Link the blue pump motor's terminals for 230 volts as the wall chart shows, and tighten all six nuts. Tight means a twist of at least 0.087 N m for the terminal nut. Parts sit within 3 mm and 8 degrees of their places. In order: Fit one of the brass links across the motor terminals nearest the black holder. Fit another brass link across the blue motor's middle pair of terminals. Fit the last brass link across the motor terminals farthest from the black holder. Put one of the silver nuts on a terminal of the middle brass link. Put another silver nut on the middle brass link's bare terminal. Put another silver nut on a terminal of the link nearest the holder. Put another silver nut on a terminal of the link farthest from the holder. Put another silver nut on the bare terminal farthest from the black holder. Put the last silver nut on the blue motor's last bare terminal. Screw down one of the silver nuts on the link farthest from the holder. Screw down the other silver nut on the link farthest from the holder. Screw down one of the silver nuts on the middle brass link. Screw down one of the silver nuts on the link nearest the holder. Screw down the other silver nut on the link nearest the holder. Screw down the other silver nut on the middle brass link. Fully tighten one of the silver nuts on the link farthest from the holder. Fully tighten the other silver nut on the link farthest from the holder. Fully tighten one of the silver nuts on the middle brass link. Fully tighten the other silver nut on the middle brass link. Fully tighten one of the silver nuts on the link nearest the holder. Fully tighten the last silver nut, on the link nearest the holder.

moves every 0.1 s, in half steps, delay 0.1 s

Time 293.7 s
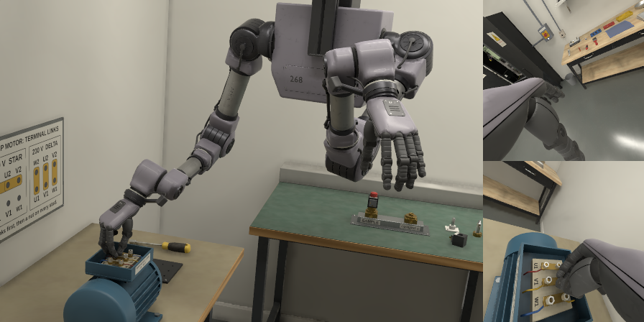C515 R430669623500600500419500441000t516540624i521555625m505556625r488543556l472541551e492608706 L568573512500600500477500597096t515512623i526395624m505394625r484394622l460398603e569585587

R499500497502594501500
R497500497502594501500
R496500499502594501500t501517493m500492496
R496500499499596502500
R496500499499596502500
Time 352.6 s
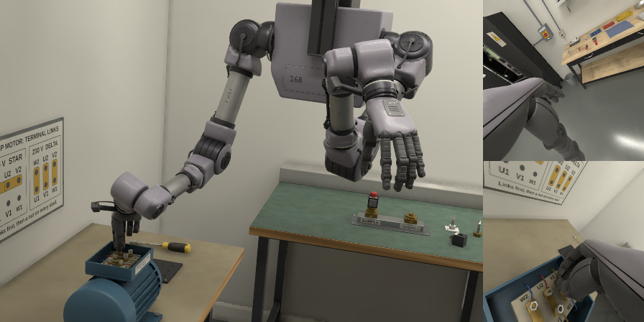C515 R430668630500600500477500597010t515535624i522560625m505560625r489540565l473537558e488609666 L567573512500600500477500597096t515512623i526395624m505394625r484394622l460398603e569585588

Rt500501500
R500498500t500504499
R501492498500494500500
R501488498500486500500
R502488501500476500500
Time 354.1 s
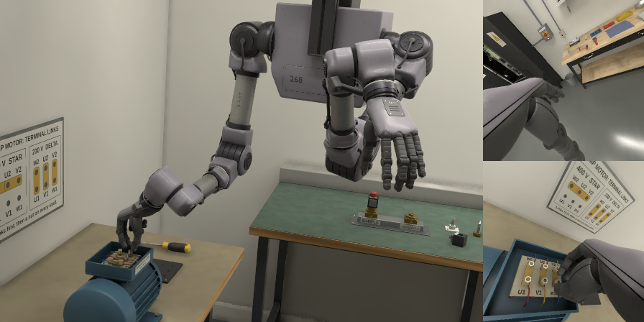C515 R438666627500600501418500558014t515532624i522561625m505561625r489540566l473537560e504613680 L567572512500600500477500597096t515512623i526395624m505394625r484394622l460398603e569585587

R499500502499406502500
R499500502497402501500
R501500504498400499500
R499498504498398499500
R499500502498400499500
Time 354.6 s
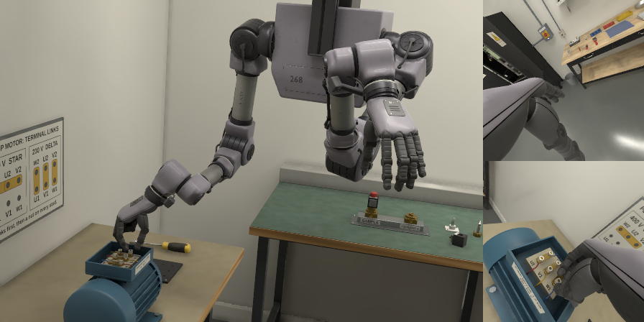C515 R438666628500600501403500476014t515532624i522561625m505561625r489540566l473537560e505610704 L568573512500600500477500597096t515512623i526395624m505394625r484394622l460398603e569585587

R497500501498398499500
R497500503498400499500
R497498503499400497500
R497498501499400497500
R496500501499398497500
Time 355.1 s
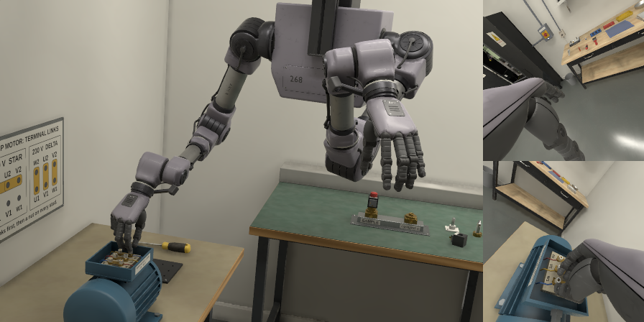C515 R438666629499600501462500407014t515532624i522561625m505561625r489540566l473537560e483599721 L568573512500600500477500597096t515512623i526395624m505394625r484394622l460398603e569585587

R494500500501398498500
R494498498501398498500
R499496497499400496500
R499496497499400496500
R499496497501400496500
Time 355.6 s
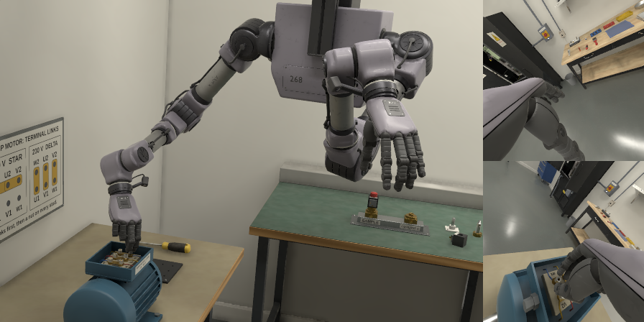C515 R437666629498600500552501415014t515532624i522561625m505561625r489540566l473537560e462591714 L567573512500600500477500597096t515512623i526395624m505394625r484394622l460398603e569585588

R501498498501410496500
R501500498503422497500
R500504500503440499500
R501506498503454499500
R502506501503470499500
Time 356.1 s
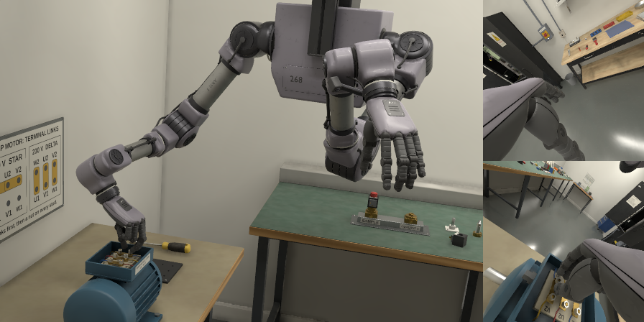C515 R437666628500600499597500476014t515532624i522561625m505561625r489540566l473537560e462598691 L567573512500600500477500597096t515512623i526395624m505394625r484394622l460398603e569585588

R500508500502480501500t500501500i500499500m500498500
R499506502502490501500t500504500i500495500m500495500
R500504500t500504500m500495500
R500502500t500504500i500495500m500495500
Rt500504500i500499500m500499500
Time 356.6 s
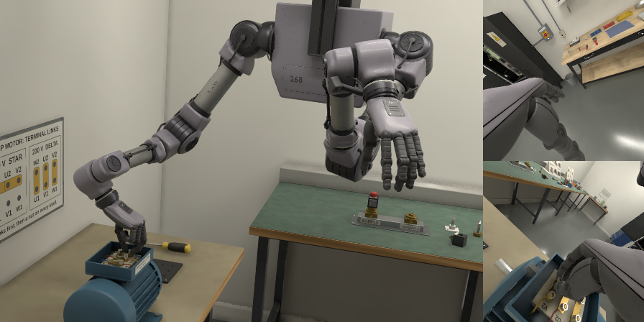C515 R437668628500600500600500492008t515535624i521558625m505557626r489540566l473537560e463600685 L567573512500600500477500597096t515512623i526395624m505394625r484394622l460398603e569585587

Rt500504500
R500500500500502500500t500503499i500497499m500497499
R500500500500510500500t501510496i499492497m500492496r500500498l500500498
R499500502500520500500t502517493i499489496m500489495r500500497
R499500502500534500500t502518493i499489496l500500497
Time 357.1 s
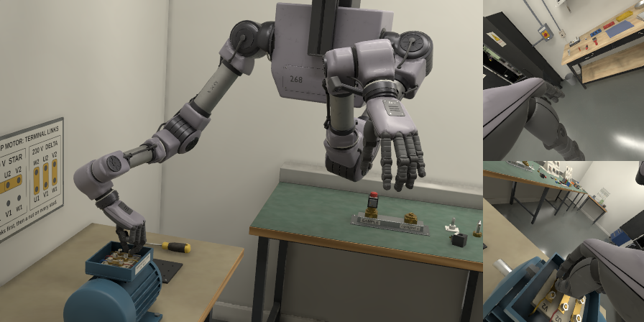C515 R437668628500600500599500489003t515538624i521556625m505555625r489540565l473537559e463600685 L568573512500600500477500597096t515512623i526395624m505394625r484394622l460398603e569585587

R499500502500550500500t502515495i499491497m500493497r500500497
R501500504500568500500t502516494i499490497m500492496r500500497l500500498
R501500504500582500500t502517493i499490496m500491496l500500498
R501500503500590500500t502518493i499489495m500490495r500500497l500500498
R503500503498596499500i499488495l500500498
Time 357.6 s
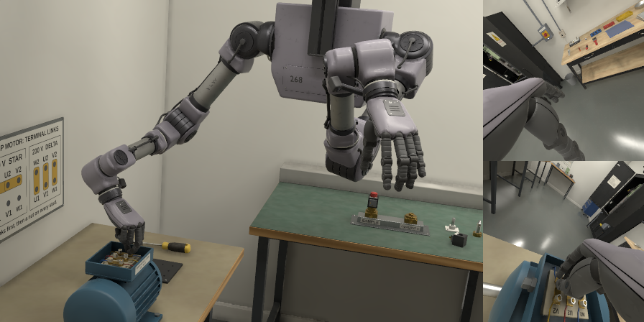C515 R438668629500600501581501441000t515539624i521555626m505554625r489540561l473537556e461596702 L568573512500600500477500597096t515512623i526395624m505394625r484394622l460398603e569585587

R503502503497598501500
R504502501500596500500r500501498l500501498
R504500499500596500500
R503500499500598500500
R503500499497596501500t502517493r500501499l500501498
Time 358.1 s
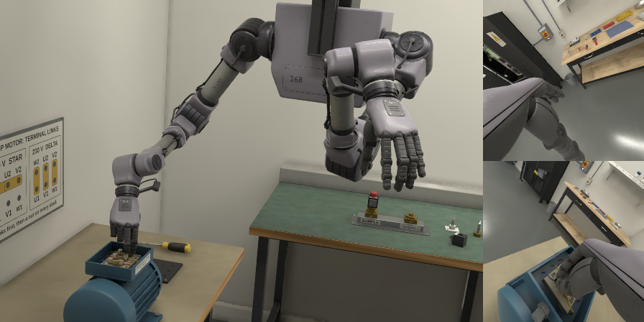C515 R438668629500600501505501400000t515540624i521555625m505554625r488541557l473538553e471594720 L567573512500600500477500597096t515512623i526395624m505394625r484394622l460398603e569585587

R503500499499594502500
R503500497500594500500
R501500496500596500500
R501500496499598502500
R499500496501596503500
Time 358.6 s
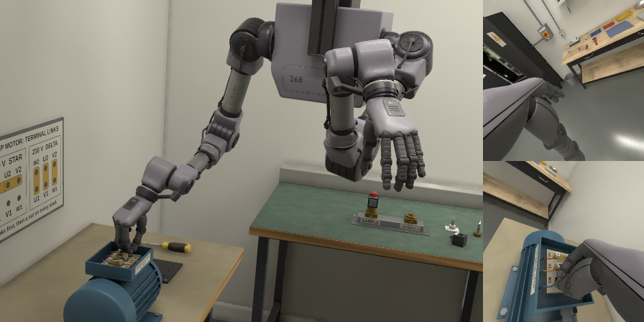C515 R438668628501600500426501433000t515540624i521555625m505554625r488542556l472539551e496606714 L567573512500600500477500597096t515512623i526395624m505394625r484394622l460398603e569585587

R499500496502596501500
R499500496500596500500
R498500495499598502500
R497500497500596500500
R497500497500598500500
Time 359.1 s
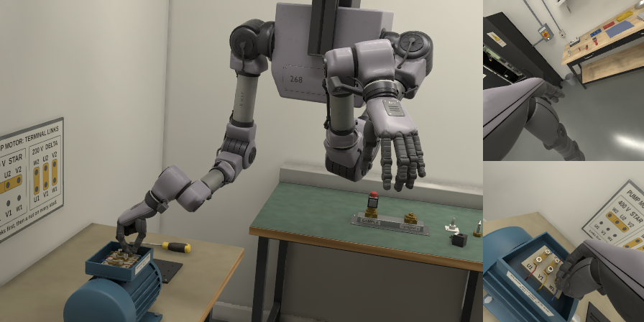C515 R438668628500600500401500516000t515539624i521555625m505553625r488542556l472539551e507613693 L568573512500600500477500597096t515512623i526395624m505394625r484394622l460398603e569585588

R497500497502594501500
R496500499502592501500
R496498499500586500500t501514495i499492497m500494497r500501499l500501500
R496498501500572500500t500505498i500497499m500498499r500501500
R496498501502556501500t500499500i500501500m500501500r500499500l500499500
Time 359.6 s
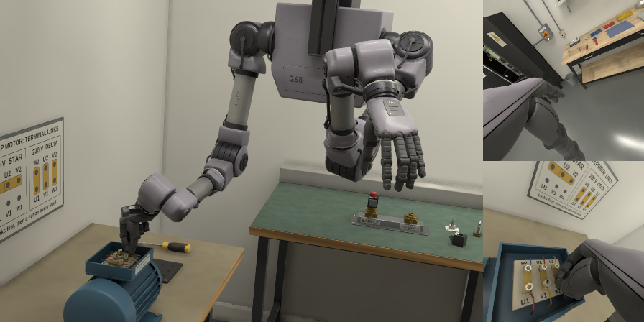C515 R438668628500600500447500585000t515539624i521555625m505553625r488542556l472539551e499612672 L568573512500600500477500597096t515512623i526395624m505394625r484394622l460398603e569585588

R497498501502538501500r500499501l500499500
R498498499500524500500t501500500i500501500m500501500
R498500499500514500500t501500500i500501500
Rt501498500i500503500m500503500
R499500502t500497500i500505500m500504499
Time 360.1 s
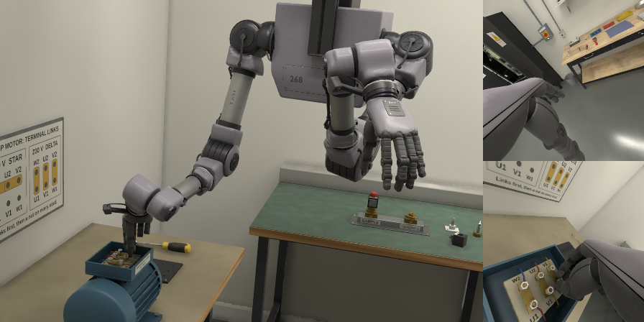C515 R437668628500600500478500597005t515536624i521556625m505556626r488542557l473539551e493611666 L568573512500600500477500597096t515512623i526395624m505394625r484394622l460398603e569585587

hold
Rt500499500i500502500
Rm500502500r500499503l500499503
Rr500499505l500499505
Rr500499505l500498505
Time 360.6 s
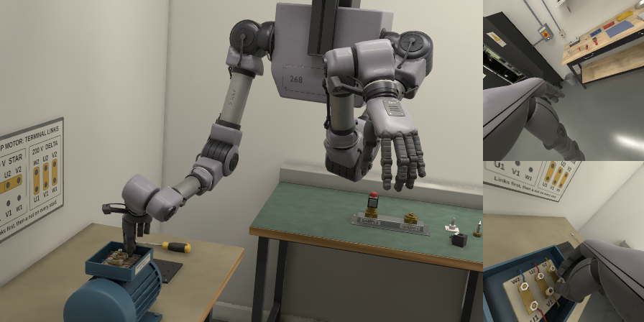C515 R437668628500600500478500598012t515534624i522561625m505560625r488542557l473539551e493610666 L567573512500600500477500597096t515512623i526395624m505394625r484394622l460398603e569585587

Rt500499500r500499506l500499505
Rl500500504
R501494498500494500500
R503490499500488500500r500500501
R502490501500478500500r500500501
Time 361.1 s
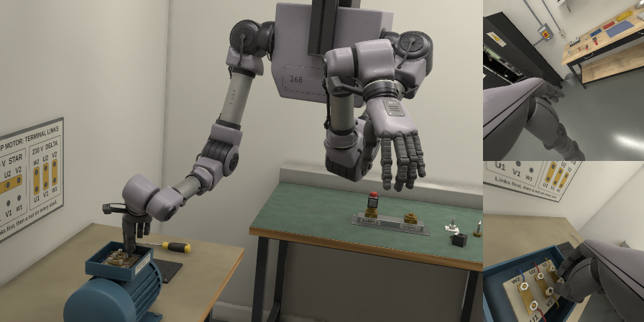C515 R437668628500600500476500597013t515533624i522561625m505561625r489540565l473537559e494611666 L567573512500600500477500597096t515512623i526395624m505394625r484394622l460398603e569585587

R502490501500466500500
R503494499500450500500
R503496499500434500500
R502500501500420500500
R504500501500408500500
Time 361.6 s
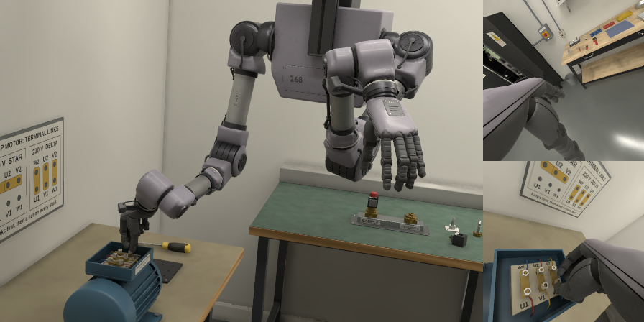C515 R438666627500600500441500581013t515533624i522561625m505561625r489540566l473538559e500613673 L568573512500600500477500597096t515512623i526395624m505394625r484394622l460398603e569585587

R504500501498402499500
R501500503497400501500
R499500504497400501500
R501500503498400499500
R499500502498402499500
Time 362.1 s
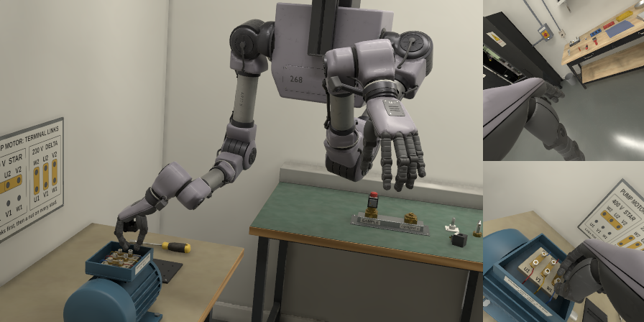C515 R438666628500600501400500504013t515533624i522561625m505561625r489540566l473538559e507612696 L568573512500600500477500597096t515512623i526395624m505394625r484394622l460398603e569585587

R499500502498400499500
R499500504498402499500
R497500501498402499500
R497500501498400499500
R496498501499400497500
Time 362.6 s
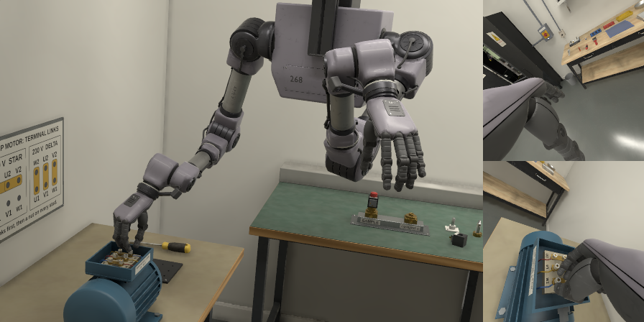C515 R438666629499600501437501422013t515533624i522561625m505561625r489540566l473538559e492603718 L568573512500600500477500597096t515512623i526395624m505394625r484394622l460398603e569585587

R495498502499400497500
R496498501499402497500
R498500499499402496500
R497498497499400496500
R497496497501398496500
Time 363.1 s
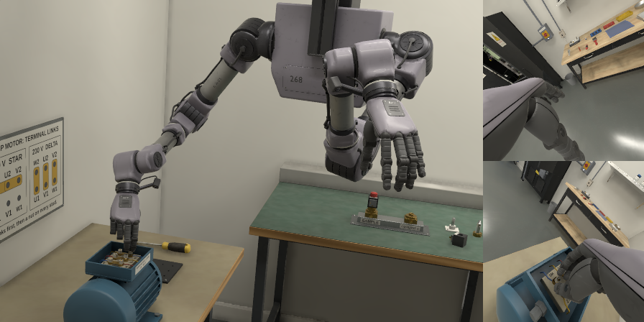C515 R438666629499600501524501403013t515533624i522561625m505561625r489540566l473538559e466591719 L567573512500600500477500597096t515512623i526395624m505394625r484394622l460398603e569585587

R499496497501400496500
R501498496499412496500
R501500498501422496500
R503502499503440499500
R503504499503456499500
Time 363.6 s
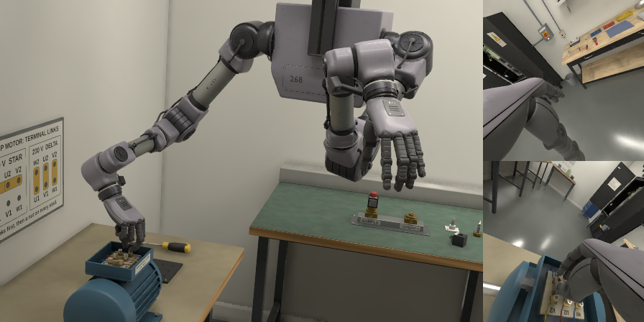C515 R437666628500600499589500455013t515533624i522561625m505561625r489540566l473538559e460596698 L567573512500600500477500597096t515512623i526395624m505394625r484394622l460398603e569585588

R499508502503468499500
R498510499500478500500t500501500i500498500
R500508500500488500500t500504500i500495500m500496500
R502504501
R500502500t500504500i499494500m500496500
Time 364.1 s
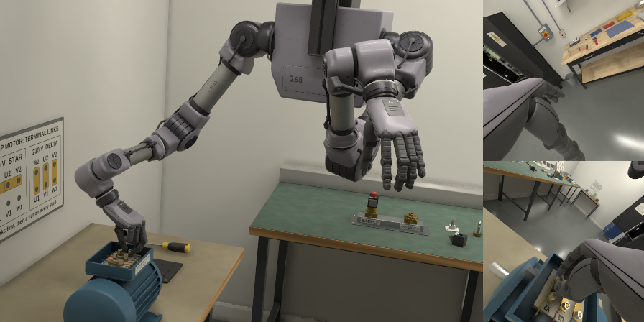C515 R437668628500600499598500481011t515534624i522559625m505560625r489540566l473538559e462599688 L568573512500600500477500597096t515512623i526395624m505394625r484394622l460398603e569585588

Rt500504500i500499499m500496500
Rt500504500m500496500
R500500500500502500500t500503499i500496499m500499500
R500500500500510500500t501510496i499491498m500497498r500500498l500500498
R499500502500518500500t501513495i499489497m500495497r500500497
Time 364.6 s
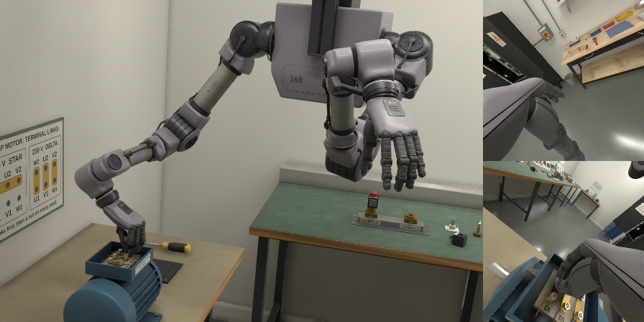C515 R437668628500600500598500481004t515537625i521557625m505556626r489540566l473538559e463599688 L567573512500600500477500597096t515512623i526395624m505394625r484394622l460398603e569585587

R499500502500530500500i499491497l500500497
R499500502500546500500t502513496m500494497r500500497
R499500502500564500500t502513495i499491497r500500497l500500498
R501500503500580500500t502515494i499490496m500493496l500500498
R501500503500588500500t502516494i499488496m500492496r500500497l500500498
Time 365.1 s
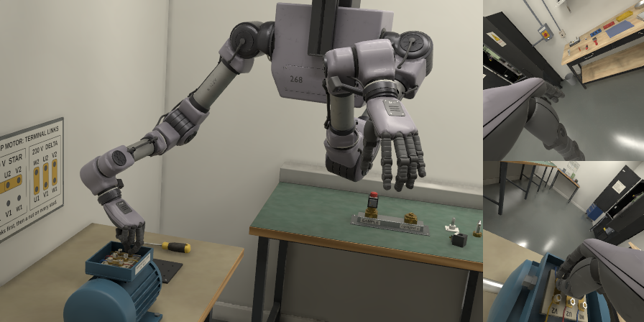C515 R437668629500600500585500448001t515539624i521555626m505555625r489540562l473538556e461596699 L568573512500600500477500597096t515512623i526395624m505394625r484394622l460398603e569585587

R502500501500592500500t503517493i499488495m500491495l500501498
R502502501500594500500r500501497l500501498
R502502501497594501500i499487495l500501498
R503500499497594501500
R503500499499592502500m500491496r500501498l500501498
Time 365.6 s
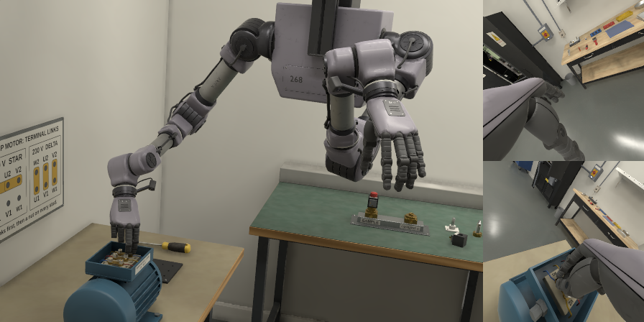C515 R438668629500600501516500401000t515540623i521555626m505555624r488541558l473539553e469593719 L568573512500600500477500597096t515512623i526395624m505394625r484394622l460398603e569585587

R503502497499592502500
R501502496500594500500
R501502496500594500500
R501502496501594503500
R501502496502594501500
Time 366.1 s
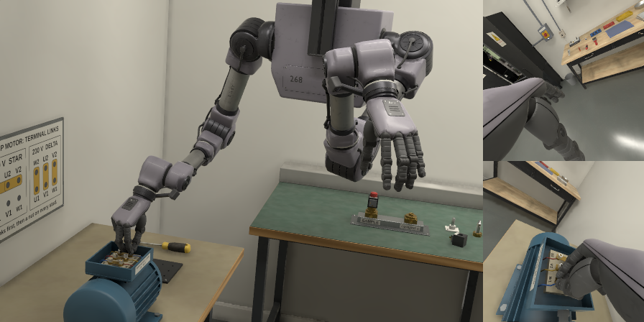C515 R438668628501600500435500424000t516540623i521554626m505554624r488542556l472540551e493604717 L567573512500600500477500597096t515512623i526395624m505394625r484394622l460398603e569585587

R499502496502594501500
R499502496502594501500
R499500496500594500500
R499500497500594500500
R497502497502594501500
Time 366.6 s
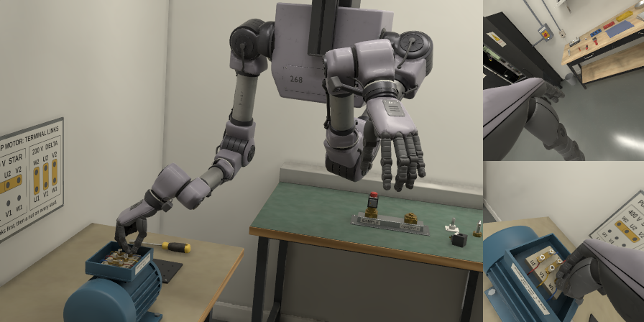C515 R438668628501600500400501500000t516539624i521554626m505554625r488542556l472540551e507612697 L568573512500600500477500597096t515512623i526395624m505394625r484394622l460398603e569585588

R497502497502594501500
R497500497502592501500
R497500497502588501500
R496500499500582500500t501514495i499491496m500494497r500501500l500501500
R496500501500570500500t500506499i500496499m500498499
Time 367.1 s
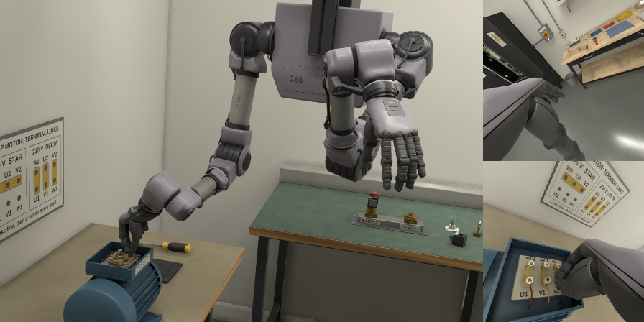C515 R438668627500600500435500576000t515539624i521554626m505554624r488542556l472540551e501613675 L568573512500600500477500597096t515512623i526395624m505394625r484394622l460398603e569585588

R497500501500558500500t500499500i500501500m500501500r500499500l500499500
R498500499502540501500r500499500l500499500
R500500500503526499500i500501500
R500498500501512498500t501500500i500501500m500500499
Rt501498500i500503500m500502500
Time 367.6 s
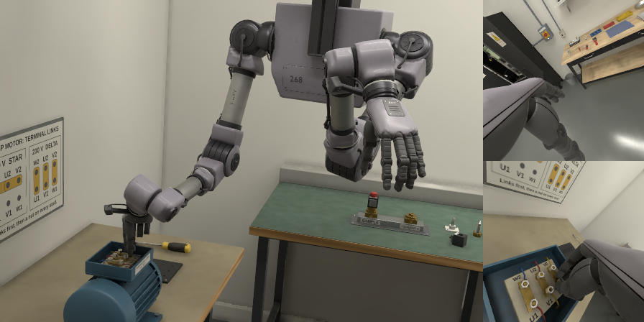C515 R437668628500600500476500597004t515536624i521555626m505556625r488541556l472539551e494611666 L568573512500600500477500597096t515512623i526395624m505394625r484394622l460398603e569585587

Rt501496500i500505500m500504500
R500500500t501497499
Rt500499500i500502500
Ri500502500r500499504l500499503
Rr500499505l500499504
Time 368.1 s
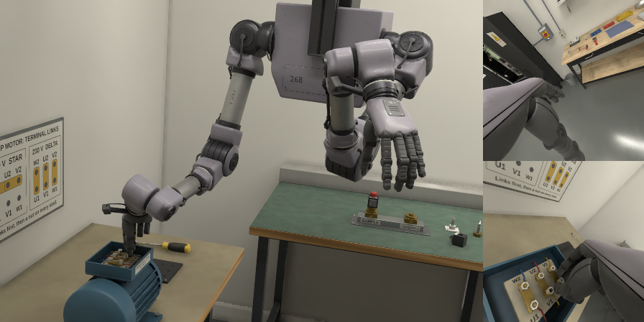C515 R437668628500600500478500597012t516533624i522560626m505560625r488541556l472539551e493610666 L567573512500600500477500597096t515512623i526395624m505394625r484394622l460398603e569585587

Rt499500500r500498506l500499505
Rr500499506l500499505
Rr500500505l500499504
R502496501500496500500t500499500l500500503
R502492501500490500500
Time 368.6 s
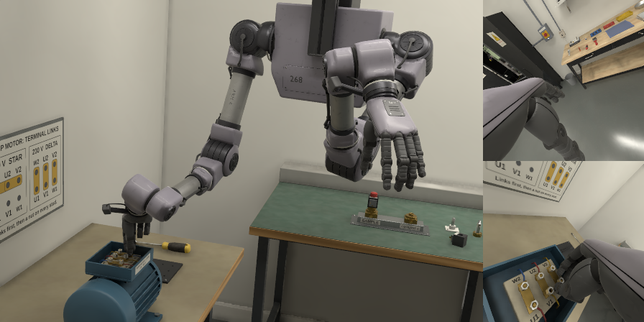C515 R437668628500600500478500597012t515533624i522561626m505560625r489540564l473537558e493610666 L568573512500600500477500597096t515512623i526395624m505394625r484394622l460398603e569585587

R502490501500478500500r500500501l500500501
R501490498500468500500
R503492499500452500500
R504496499500436500500
R504500501500420500500
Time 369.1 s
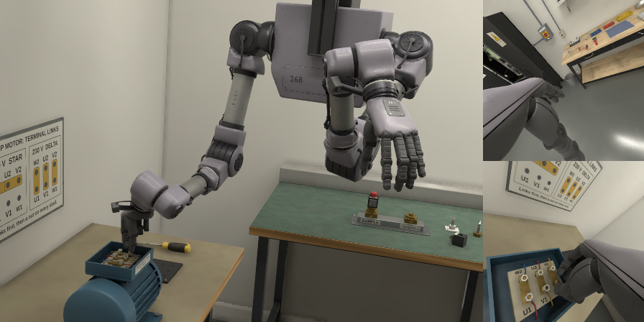C515 R438666627500600500454500589013t515533624i522561626m505560625r489540566l473537559e498612670 L567573512500600500477500597096t515512623i526395624m505394625r484394622l460398603e569585587

R502500501499408502500
R501500503499402502500
R503502503498400499500
R501500504498398499500
R499500504497398501500
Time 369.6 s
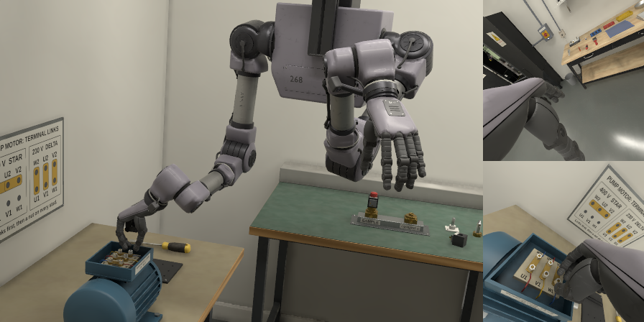C515 R438666628501600501403500524013t515533624i522561626m505560625r489540566l473537559e507613690 L568573512500600500477500597096t515512623i526395624m505394625r484394622l460398603e569585587

R499500502497400501500
R499500502498398499500
R499500502499400497500
R497500501499400497500
R497498501498400499500
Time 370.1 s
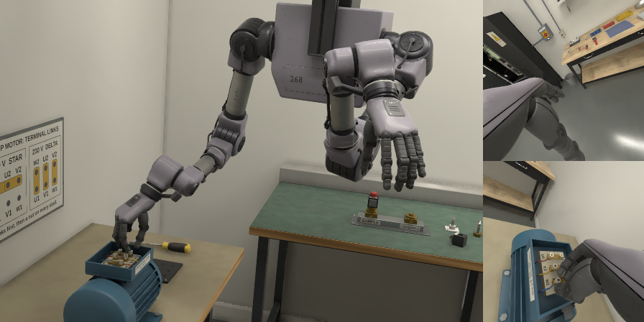C515 R438666628500600501424501435013t515533624i522561626m505560625r489540566l473537559e496606715 L568573512500600500477500597096t515512623i526395624m505394625r484394622l460398603e569585587

R496498501498398499500
R496500501499400497500
R496500501499400496500
R496498501499400496500
R496496499499400496500
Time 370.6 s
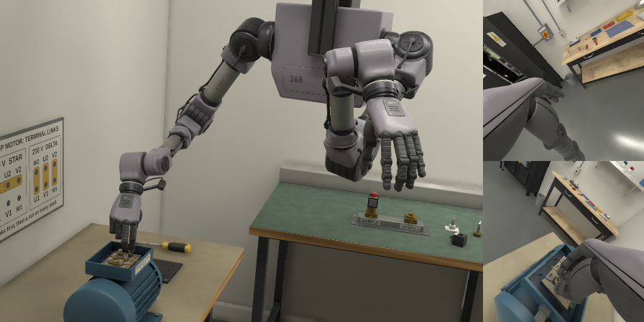C515 R438666629499600501509501400013t515533624i522561626m505560625r489540566l473537559e470593721 L567573512500600500477500597096t515512623i526395624m505394625r484394622l460398603e569585587

R499496497501400498500
R499496496501400498500
R501498496501406496500
R501500498501420496500
R503504499501436496500
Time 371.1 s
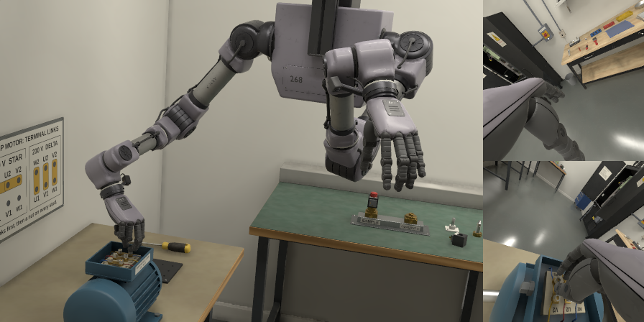C515 R437666628499600499584501445013t515533624i522561626m505560625r489540566l473537559e460595702 L567573512500600500477500597096t515512623i526395624m505394625r484394622l460398603e569585588

R502506501503452499500
R500508500503468499500
R500508500503480499500i500497499
R500506500502488501500t500504500i499494499m500496500
R500504500502494501500
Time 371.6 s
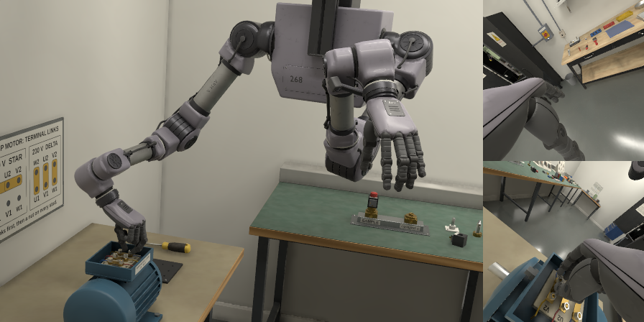C515 R437668628500600499599500484013t515533624i522561626m505560625r489540566l473537559e463599688 L567573512500600500477500597096t515512623i526395624m505394625r484394622l460398603e569585588

R500504500i500495500m500496500
Rt500504500i500501500m500496500
R500500500500502500500i500501500m500496500
Rt500501500i500498500m500499500
R499500502500508500500t501508497i499493498m500497498r500500498l500500499
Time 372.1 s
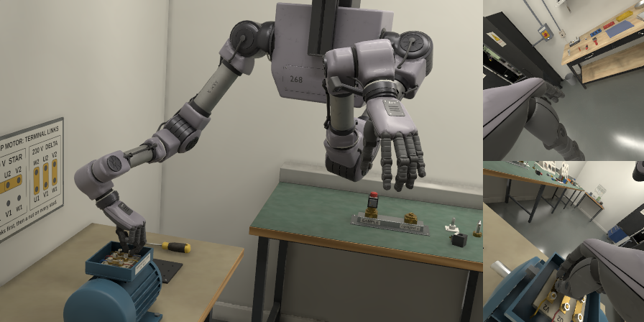C515 R438669628500600500599500486005t515537624i521557625m505555626r489540566l473537559e463600686 L567573512500600500477500597096t515512623i526395624m505394625r484394622l460398603e569585587

R499500502500516500500t501513495i499490497m500495497r500500497l500500497
R499500502500532500500m500495497
R499500502500546500500t502512496m500493497r500500497
R499500502500562500500t502513496i499492497r500500497l500500498
R501500503500578500500t502514495i499491497m500492496l500500498
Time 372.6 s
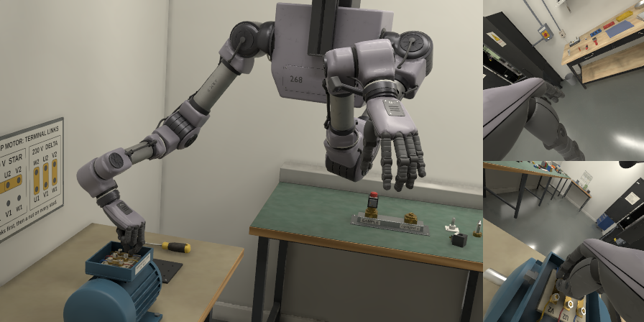C515 R437669629500600500593500464001t515539624i521555625m505555625r489540563l473537557e462598693 L568573512500600500477500597096t515512623i526395624m505394625r484394622l460398603e569585587

R501500503498590499500t502516494i499489496m500492496r500500497l500500498
R501500503498594499500t502517493m500491495l500501498
R501500503499596502500r500501497l500501498
R504500501499596502500i499488495m500490495l500501498
R504500499500594500500
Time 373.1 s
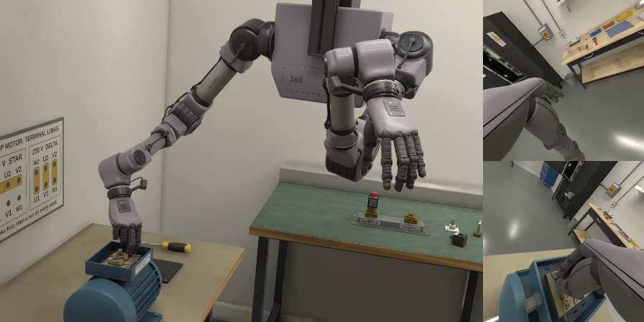C515 R438669629500600501539501408000t515540623i521555626m505555625r489540559l473538553e465592715 L568573512500600500477500597096t515512623i526395624m505394625r484394622l460398603e569585587

R503500499498594499500t502516494r500501498l500501498
R503502499499596502500
R503502499499596502500
R501500496500594500500
R501500496500594500500
